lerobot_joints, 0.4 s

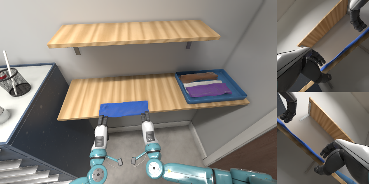R joints 21 22 -76 89 -81 -73 110, 457 -76 0, 85 -1 -53, 53 -1 85, 40, tips 15 19 125, 21 74 126, 4 74 125. L joints 11 25 -61 92 -90 -61 114, 459 115 1, 85 -1 -53, -53 0 -85, 40, tips 15 -19 125, 21 -74 126, 4 -74 125. Torso joints 328. Base. Camera 140 -9 562, 67 -8 -74, -12 -99 0
{"right_j1.pos": 20.7, "right_j2.pos": 21.6, "right_j3.pos": -76.1, "right_j4.pos": 88.5, "right_j5.pos": -80.9, "right_j6.pos": -73.2, "right_j7.pos": 110.4, "right_grip.pos": 42, "right_thumb_x.pos": 15.2, "right_thumb_y.pos": 19.1, "right_thumb_z.pos": 124.8, "right_index_x.pos": 21.2, "right_index_y.pos": 74.2, "right_index_z.pos": 125.5, "right_middle_x.pos": 4.3, "right_middle_y.pos": 74.0, "right_middle_z.pos": 125.4, "left_j1.pos": 10.9, "left_j2.pos": 25.3, "left_j3.pos": -61.3, "left_j4.pos": 92.2, "left_j5.pos": -89.7, "left_j6.pos": -60.8, "left_j7.pos": 113.6, "left_grip.pos": 41, "left_thumb_x.pos": 15.2, "left_thumb_y.pos": -19.5, "left_thumb_z.pos": 124.7, "left_index_x.pos": 21.0, "left_index_y.pos": -74.3, "left_index_z.pos": 125.6, "left_middle_x.pos": 4.4, "left_middle_y.pos": -74.2, "left_middle_z.pos": 125.3, "t1.pos": 327.7, "forward.pos": 0.0, "left.pos": 0.0, "turn_left.pos": 0.0}

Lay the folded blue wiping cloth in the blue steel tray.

{"right_j1.pos": 22.3, "right_j2.pos": 21.3, "right_j3.pos": -74.6, "right_j4.pos": 87.9, "right_j5.pos": -78.0, "right_j6.pos": -70.6, "right_j7.pos": 109.6, "right_grip.pos": 42, "right_thumb_x.pos": 15.2, "right_thumb_y.pos": 19.1, "right_thumb_z.pos": 124.8, "right_index_x.pos": 21.1, "right_index_y.pos": 74.7, "right_index_z.pos": 125.1, "right_middle_x.pos": 3.6, "right_middle_y.pos": 74.8, "right_middle_z.pos": 125.1, "left_j1.pos": 12.8, "left_j2.pos": 24.0, "left_j3.pos": -60.0, "left_j4.pos": 91.4, "left_j5.pos": -86.2, "left_j6.pos": -58.1, "left_j7.pos": 111.1, "left_grip.pos": 42, "left_thumb_x.pos": 15.1, "left_thumb_y.pos": -19.5, "left_thumb_z.pos": 124.7, "left_index_x.pos": 20.9, "left_index_y.pos": -74.3, "left_index_z.pos": 125.6, "left_middle_x.pos": 4.3, "left_middle_y.pos": -74.1, "left_middle_z.pos": 125.5, "t1.pos": 327.7, "forward.pos": 0.0, "left.pos": -0.2, "turn_left.pos": 0.0}
